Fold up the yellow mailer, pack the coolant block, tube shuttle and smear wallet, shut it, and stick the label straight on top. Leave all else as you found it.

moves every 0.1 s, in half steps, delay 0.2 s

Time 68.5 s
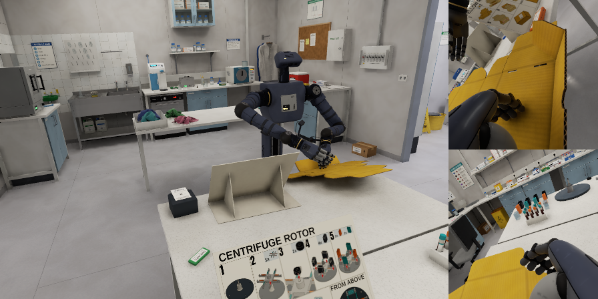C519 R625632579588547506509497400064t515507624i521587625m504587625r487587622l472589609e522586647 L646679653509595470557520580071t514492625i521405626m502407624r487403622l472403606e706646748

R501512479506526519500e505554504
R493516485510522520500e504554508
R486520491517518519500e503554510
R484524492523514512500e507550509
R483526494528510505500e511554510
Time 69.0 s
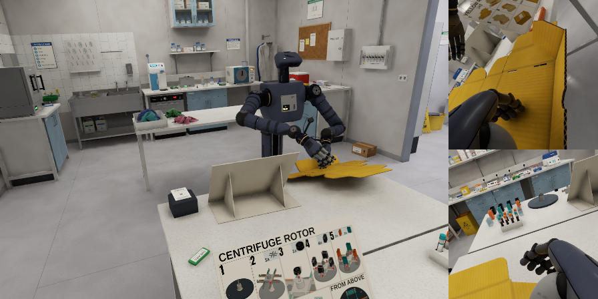C519 R624633575580559490488499401064t515507624i521587625m504587625r487587622l472589609e523596648 L646679653509595470557520580071t514492625i521405626m502407624r487403622l472403606e706647747

R482530496530508500500e512558515
R481536500533504497500e511558517
R475538504534502495500e510554518
R475540512534498493500e507552522
R471538515533496490500e505550523
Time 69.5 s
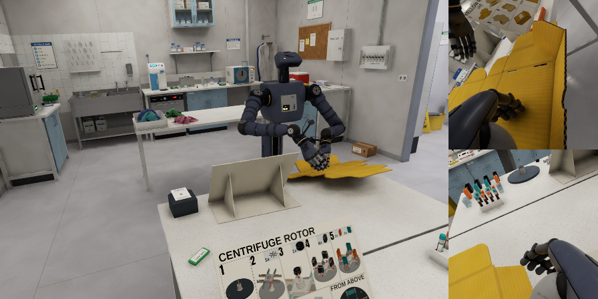C519 R618640576578562501481526405064t515507624i521587625m504587625r487587622l472589609e525611651 L646679653509595470557520580071t514492625i521405626m502407624r487403622l472403606e706647747

R472538520532494488500e504550525
R469536521530492487500e503546527
R471532524528490486500e503542527
R470528525524490485500e502538526
R471526524522492485500e500534525
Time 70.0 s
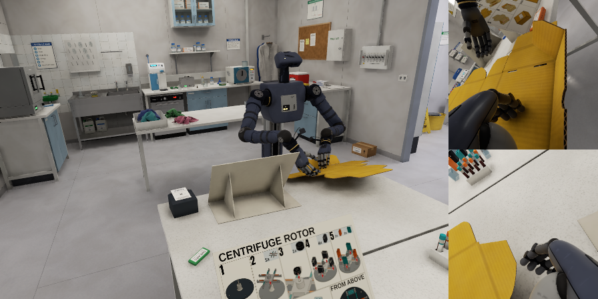C519 R609648584584549524491555417064t515507624i521587625m504587625r487587622l472589609e527626659 L646679653509595470557520580071t514492625i521405626m502407624r487403622l472403606e706647747

R471524522520492484500e500530523
R474520520516492484500e501528522
R475518517512492485500e499524521
R478516514511494487500e500518517
R484512509508496490500e500514513
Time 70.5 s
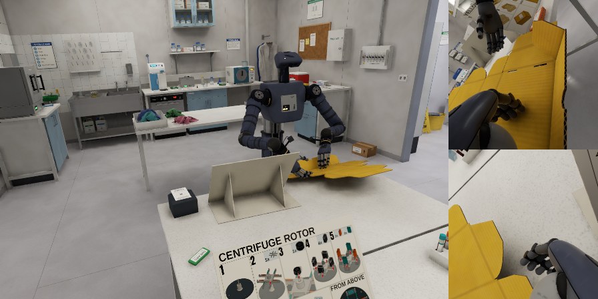C519 R601652592588532537506568427064t515507624i521587625m504587625r487587622l472589609e526634665 L646679653509595470557520580071t514492625i521405626m502407624r487403622l472403606e706647747

R489508507505496493500e501510509
R493508502504498495500
R499506497
hold
hold
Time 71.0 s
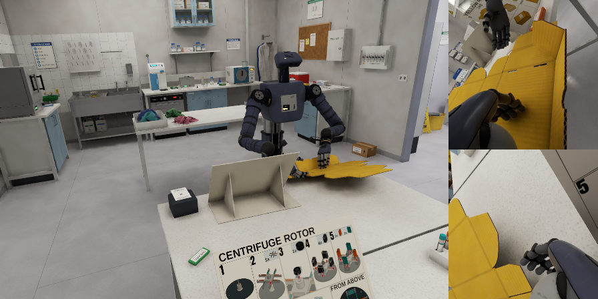C519 R597653594589524540513570430064t515507624i521587625m504587625r487587622l472589609e526637668 L646679653509595470557520580071t514492625i521405626m502407624r487403622l472403606e706646748

R507528492513500500500 L511542500
R512550489523502500500 L511544500
R515554488525504500500 L513546500
R513546488523504502500 L513548498
R510536489516502502500 L513550498
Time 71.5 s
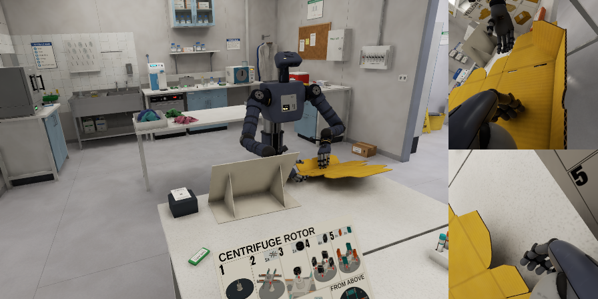C519 R599659594589519541512577438064t515507624i521587625m504587625r487587622l472589609e529637667 L646679653509595470557520580071t514492625i521405626m502407624r487403622l472403606e706647747

R508524490510502501500 L515552499
R505514491
hold
hold
hold
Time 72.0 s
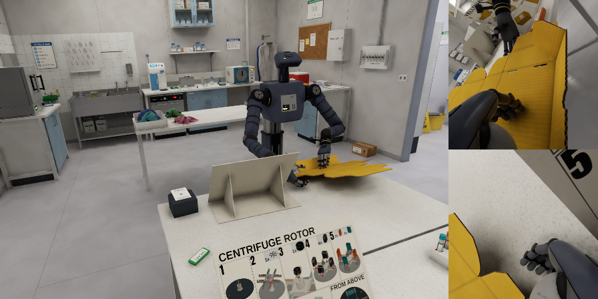C519 R600665593590516541511583445064t515507624i521587625m504587625r487587622l472589609e533636664 L646679653509595470557520580071t514492625i521405626m502407623r487403622l472403606e706647748

hold
hold
R505508491
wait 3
R534506501504494501500
R564506510508490501500
R570504512506488500500
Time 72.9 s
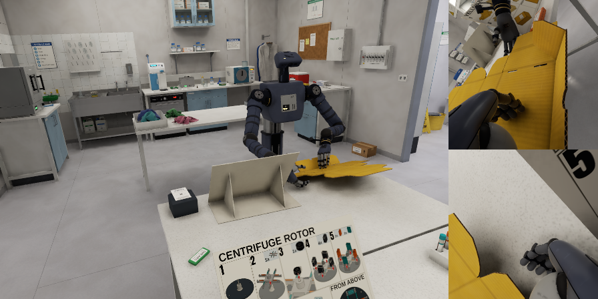C519 R600665593590516541511583445064t515507624i521587625m504587625r487587622l472589609e534636664 L646679653509595470557520580071t514492625i521405626m502407623r487403622l472403606e706647748

R552502508500488500500
R530498506492486499500
R515490505485486499500
R504478506477484500500
R503470510472480501500
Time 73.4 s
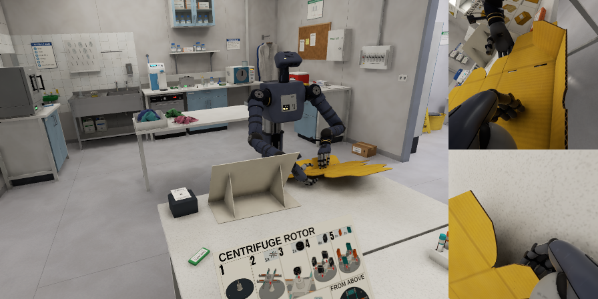C519 R613664598585515551517583447064t515507624i521587625m504587625r487587622l472589609e541635662 L646679653509595470557520580071t515492625i521405626m502407623r487403622l472403606e706647748

R511468512471476503500
R523470514473472503500
R531478513476470502500
R537488511476470502500
R542496508477472500500i501497500
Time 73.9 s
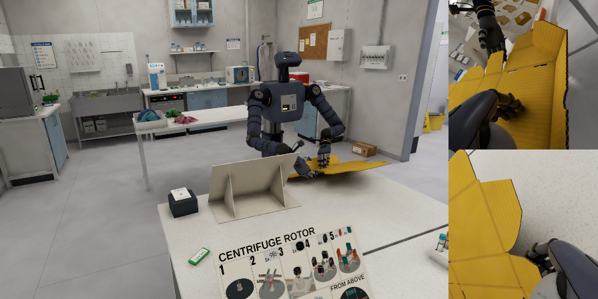C519 R614655603572532562529567432065t515507624i520589625m504587625r487587622l472589609e540634661 L646679653508595469557521579072t514493625i521405626m502407623r487403622l472403606e706647748

R547500510477474500500t500499500i502498500m500501500r500501500l501500500
R552504510477476500500
R552508508476480502500t500498500i501502501m500502500r500502500
R556508509474484502500t500498500l500501500
R556510509472488501500t500498500i500503500m500503500r500502500 L515552499510500501500
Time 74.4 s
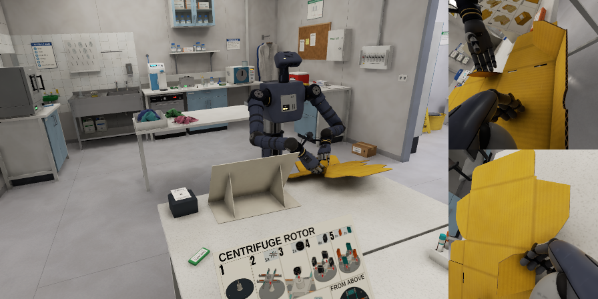C519 R624654608555548568546551427065t515506624i522586625m504587625r487588622l473589609e546632659 L646679653509595469557520579072t514492625i521405626m502407623r487403622l472403606e706647748

R546512508477492498500l500502499 L516550497516500503500
R525510500488498498500t500501500i499500499m500500501r500502500l499500500 L517550495523500506500
R490506486509504499500t500501500i499499500m500499500 L517548495527500507500
R460502475529508502500m499500500r500499500l499501500 L517546495529500508500
R448502473535514502500t500501500i500499500m500498500 L516548497529500508500
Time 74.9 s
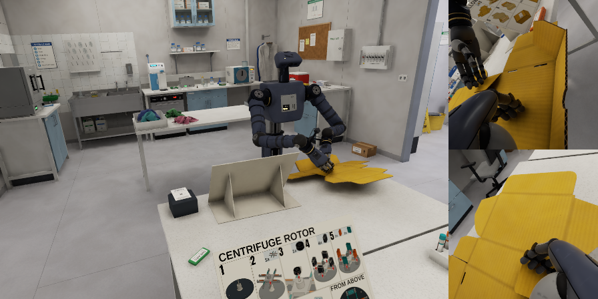C519 R633655611551560562551537423069t515505624i521589625m504589625r487589622l473589609e548634660 L646679652506597477556516581071t515492625i521405626m503407623r487403622l472403606e707645744

R450502478530518500500m500499500 L516548497529500508500
R446488479513510498500 L515546499531500509500
R444476478498500499500 L515544501531500509500
R462480482494496500500 L514538503523500506500
R487492489 L513530505516500503500
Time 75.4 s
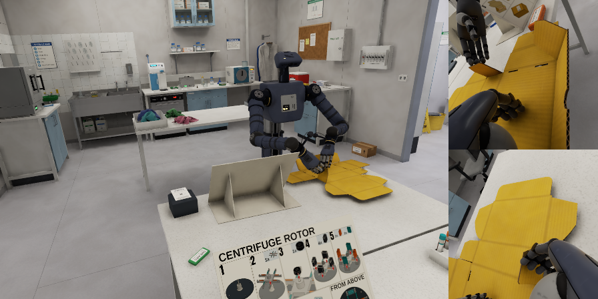C519 R620653606558546568544553427067t515506624i521588625m504588625r487588622l472590609e543633660 L647678651499600495556505583072t516493625i521405626m504407624r487403622l472403606e707642737

R502498494499498502500 L511510506
R503500497 L509488505
L506486502506498500500t500503500i500499500m499499502
R498502499
L497498501t500501500
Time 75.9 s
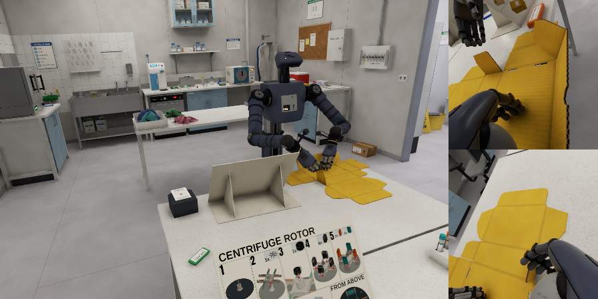C519 R616650604556548567545551426067t515506624i521588625m504588625r487588622l472590609e540631659 L648678652496600505556498583082t515501624i521405626m505403625r487403622l472403606e708640734

hold
hold
hold
R499500502
R498498506 L500502500
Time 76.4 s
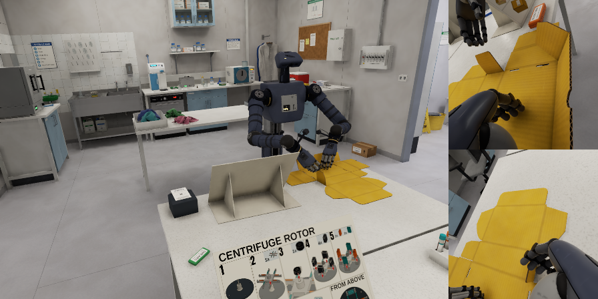C519 R615650604556548567545551426067t515506624i521588625m504588625r487588622l472590609e540631659 L648676652496600507555496583084t515503624i521404626m504404626r487403622l472403606e708640733

R497498508
hold
hold
hold
R509494516489490500500t500499500i500501500m500501500r500501500l500501500 L518484496507490509500t500499500r500501500l500501500
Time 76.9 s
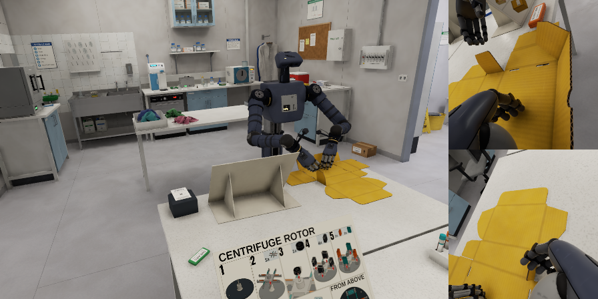C519 R615649605556548567545551426067t515506624i521588625m504588625r487588622l472590609e539631659 L648676652496600507555496583084t515503624i521404626m504404626r487403622l472403606e708640733

R518488534476480502500t500498500i500502500m500502500r500502500l500502499 L537468492516480516500t500493501i500503501m500501500l500501501
R522488541471476505500 L546462491519476519500t500497500i500501500m500500499r500501500
R522494540473476505500t500498500i500502500m500502500r500502500l500503499 L544466490519476519500t500491501i500505501m500502500r500501500
R520500539473476503500 L544470490519474519500t500500499i500499500m500501500r500501500
R518506540473474503500t500498500e490504505 L542474489519474519500t500494500i500502500m500503500r500502500l500501501
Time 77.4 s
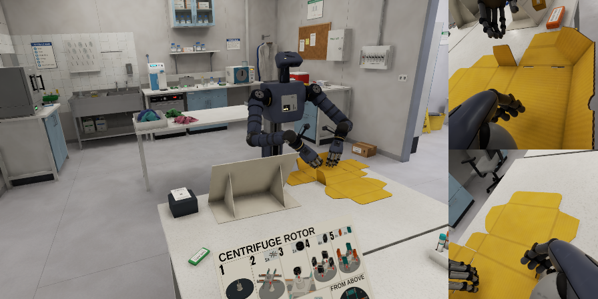C519 R618648612546560566554540426070t515504624i521589625m504589625r487590622l473589609e538633660 L655670651483597516544493590078t515498625i521406626m504404625r487404622l472404606e710637733

R516510539473474503500i500501500m500501500r500501500 L544478490519474519500t500503500i500497500m500501500
R516512539473476503500i500502500m500502500r500502500l500501499 L544478490519474519500t500504500i500500499m500501500
R518516540473476503500i500501500 L546480491519474519500i500501499
R518520540473476503500t500498500i500501500l500502499 L546482491517474519500i500500499m500501500r500501500l500499500
R516528539473474503500i500501500m500501500 L546484491517476519500t500498500i500499500
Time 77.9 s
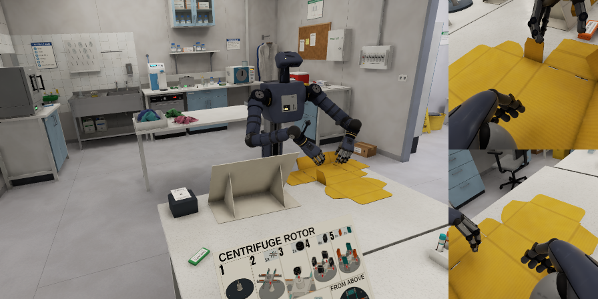C519 R623651623528579555571522433074t515502624i521592625m504592625r487592622l473591609e536635663 L667662648458587526521482596077t515498625i521407626m504406625r488406622l472406608e714634734

R517532538473474503500i500502500m500501500r500501500l499505498 L546484491517476519500t500493500i500502501m500503500r500501500l501500500
R517534538473476503500m500501500 L546486491517474519500t500499500i500503500m500501500l500501500
R517536538473476503500t500499500m500502500r500502500 L546490491519474519500t500494500i500506500m500503500r500501500
R517534538473476503500i500501500 L546490491519474519500t500502500i500498500m500501500
R517530538473476503500t500498500i500501500r500502500l499504499 L544492488517474519500i500499500r500501500
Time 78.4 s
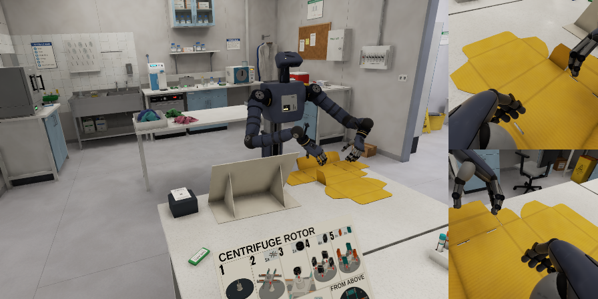C519 R626660632514591539584510447078t515501624i521593625m504593625r487594622l473593608e535638666 L678658646438574527503469595070t515495625i521410626m504409625r488407621l472407608e716632734

R517526538473476503500i500501500m500501500 L544494488517474519500r500501500l501502501
R515526537473476503500t500498500i500502500m500501500 L544496490517474519500i500502500r500501500l500501501
R515530537473474503500m500501500 L541498491517474519500t500498500i500499500m500501500r500501500
R513532536474476502500m500501500r500501500l500501500 L537500490516476516500t500500499i500501500r500501500
R511536529480482502500 L537502490516476516500t500496500i500502500m500502500r500501500
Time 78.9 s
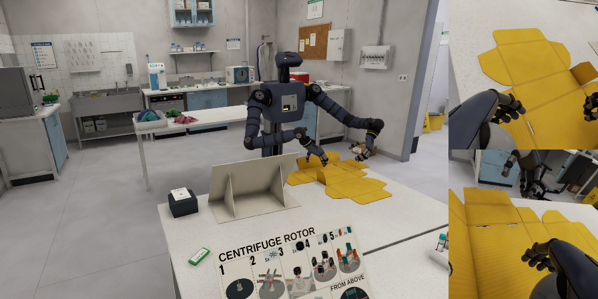C519 R630668641504599517594502466082t515498624i521596625m504595625r487596622l472596606e534641669 L690656642420557519488453587071t515496625i521409626m504410625r488409621l472408608e717631733

R506540519489488502500 L537502490517476519500t500501500i500502500m500501500r500501500l500501500
R504538508496494501500 L536504487517476519500t500501500r500501500
R499534502498498499500 L534508487517474519500t500501500i500499500r500502500
R498524499498500499500 L532512488519474519500t500495500i500501500m500501500r500501500
R498516499494500498500 L529514491519474519500t500499500r500501500l500501501
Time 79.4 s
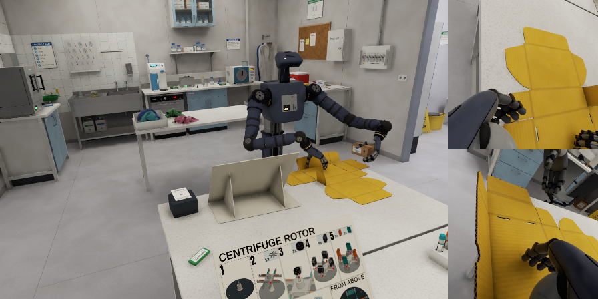C519 R632677645502600507597500476083t515498624i521596625m504596625r487596622l472596607e534644672 L698656639410542509479439577069t515495625i521411626m504411625r488410621l472409608e717630732

R497518503487500495500 L525518490517474519500t500496500i500502500m500502500
R496522505481500493500 L524524487517474519500t500501500m500501500r500501500
R494522504479500493500m500502501 L520530486518476521500
R495522502481500493500t501502501m500503501 L516532484516476520500t500501500i500499500r500501500
R496524501483500494500m500504501 L511528487514480515500t500501500i500501500
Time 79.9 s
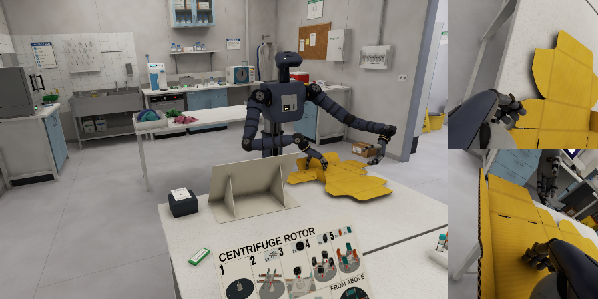C519 R632679646507600495597492477084t514496624i521596625m504594625r487596622l472596607e531645676 L705660636403524492476424560065t515492625i521412626m504413625r488411621l472410609e716630730

R495524502481500493500t501503501 L508522490511486510500
R494524500479502493500m500505501 L505512493506492506500
R494526498481500493500m500506501
R495524496489500496500t502503500
R498524495m500506501
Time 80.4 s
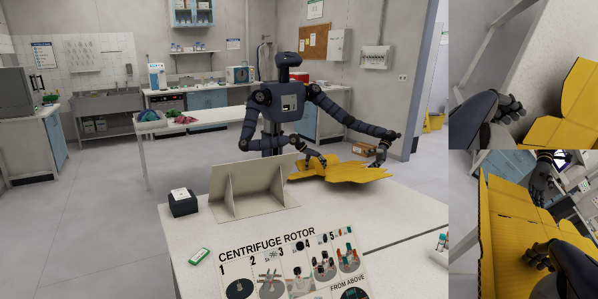C519 R632679647514596476596481479083t514497624i521596625m504594625r487596622l472596607e527648682 L707664634403514481478416549065t515493625i521413626m504413625r488412621l472410609e714631728

Rt502503500m500506501 L501504496
hold
hold
Rt503504501m500507501
L502504494
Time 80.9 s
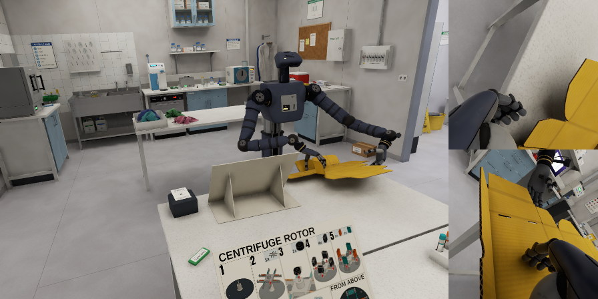C519 R632679647515595472596479480083t514497624i521596625m504595625r487596622l472596607e525649684 L707664634403515481477416550065t515493625i521413626m504413625r488412621l472410609e714631728

Rm501507501 L503504492
L503504492
Rm501508500
Rt503504501
hold
Rt504504501 L489504490
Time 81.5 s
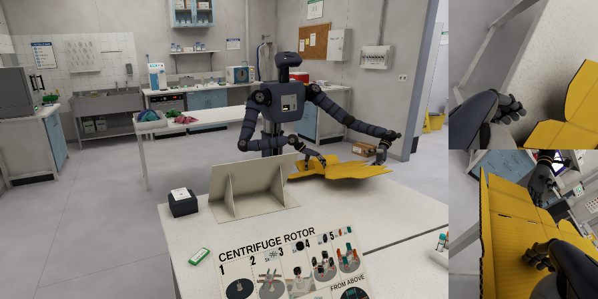C519 R632679647515595472596479480083t514497624i521596625m504596625r487596622l472596607e525649684 L707665633403515481477416550065t515493625i521413626m504413625r488412621l472410609e714631728

L460504480e495508502
L442504473
Rt504505502m500506501 L443504476
Rm500505501 L458502481499500497500
L474498489497502497500
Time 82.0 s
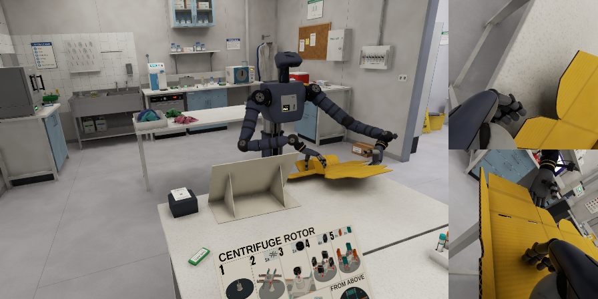C519 R632679647515595472596479480084t514497624i521596625m504597625r487596622l472596607e525650684 L698665630403515481477416550065t515493625i521413626m504413625r488412621l472410609e712632728

Rt503502500i500499500m500504500 L488490498492506493500
Rt501506501i500496501m500499500 L492478506486514487500
Rt501514501i500492501m500497500 L491468507481520483500
Rt501518501i500492501m500495500 L485466505479524482500
Rt501516501m500496501 L478468501481526481500
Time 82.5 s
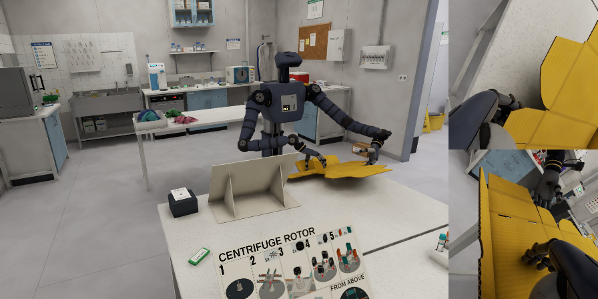C519 R632679647515595472596479480083t514497625i521593626m504597625r487596622l472596607e526650684 L692661630403521486475423558066t515493625i521413626m504413625r488412621l472410609e712634729

Rt501512501i499500500 L470474494483528481500
Rt501507500i500503499m500497501 L466482488483528481500i501502500
Rt501504500i500504499m500498501 L463490485483528483500i501503500
Rt501502500i500504500 L462498482483528483500i501502500
R496524492504500501500t501501500i500503500 L459500479483526483500
